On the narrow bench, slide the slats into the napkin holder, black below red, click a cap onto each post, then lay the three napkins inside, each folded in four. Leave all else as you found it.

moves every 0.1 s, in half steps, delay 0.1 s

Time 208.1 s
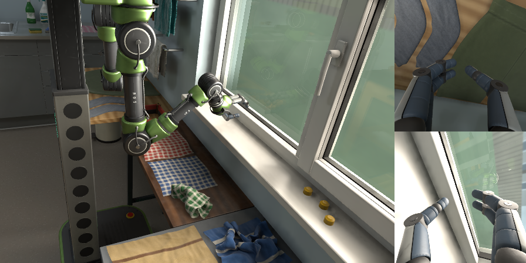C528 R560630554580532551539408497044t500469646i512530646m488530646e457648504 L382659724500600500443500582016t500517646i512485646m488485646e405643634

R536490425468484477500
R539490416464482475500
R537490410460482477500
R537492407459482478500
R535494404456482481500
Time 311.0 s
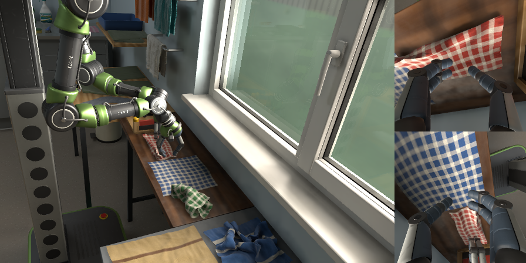C528 R489678532500600500401500483028t500477645i512522647m488522646e397617484 L472690585504600497496503600029t500524645i512478647m488477647e389619593

R494484449500516500500 L503510478501452504500
R495486454499514498500 L503514480505456506500
R495490464499512498500 L502514483505464506500
R496492471 L502510489504474505500
R497494482500506500500 L500506493501484504500
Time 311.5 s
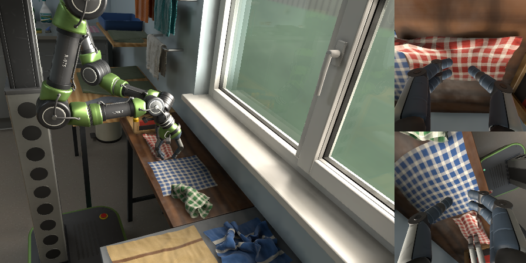C528 R488676522500600500400500493028t500477645i512522647m488522646e392616485 L473692581502600500465501594029t500524645i512478647m488477647e398617590

hold
hold
hold
hold
hold
hold
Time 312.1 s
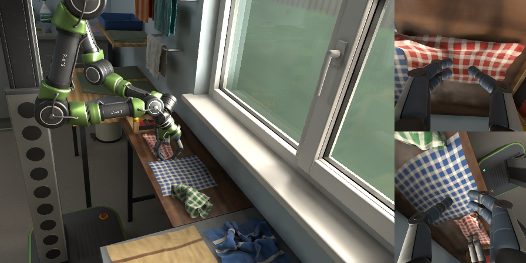C528 R488675520500600500400500496028t500477645i512522647m488522646e391616486 L473693580500600500458500591029t500524645i512478647m488477647e401616589

L497500500
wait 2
L497502500
L498512497
L499520496
L499526496
L500522497
L499516498
